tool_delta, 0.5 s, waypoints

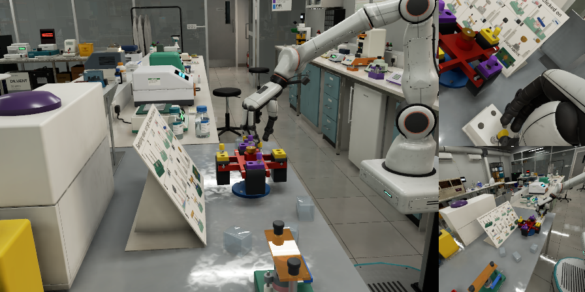R 137 414 1351, 0 100 -1, -93 0 -36, 16, tips 21 48 176, 34 85 178, 9 85 178, -14 57 93, -30 55 85. Base. Camera 1374, -1 31 95, 100 2 0

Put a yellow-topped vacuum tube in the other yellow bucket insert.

R500499518500500500484t500506501i500490500m500492500r500500500l500500500
